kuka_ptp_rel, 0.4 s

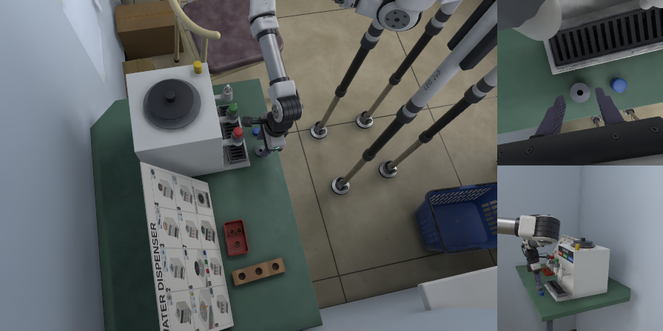R joints 38 90 -110 125 -115 75 -82, 631 142 52, 20 -3 -98, -10 -100 1, 49. Torso joints 674. Base. Camera 861 561 1121, -15 -32 -94, -95 30 5

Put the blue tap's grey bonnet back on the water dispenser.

PTP_REL {A1 -1.20, A2 -2.39, A3 -3.48, A4 -2.20, A5 -3.62, A6 -1.82, A7 0.73}
